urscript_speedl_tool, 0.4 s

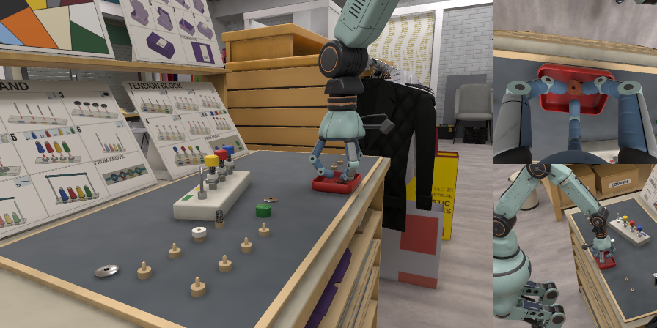R 199 193 703, 0 100 0, -79 0 -61, 25, tips 0 -21 132, 17 9 132, -18 10 132. Base. Camera 221, -1 21 98, 100 4 0

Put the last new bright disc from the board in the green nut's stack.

speedl(in_tool([0.000, 0.000, 0.000, 0.00, 0.00, 0.00]), a=5)
rq_move(196)
set_thumb([0.000, -0.003, 0.000])
set_index([0.004, 0.002, 0.000])
set_middle([-0.003, 0.001, 0.000])
set_base([0.000, 0.000, 0.000])
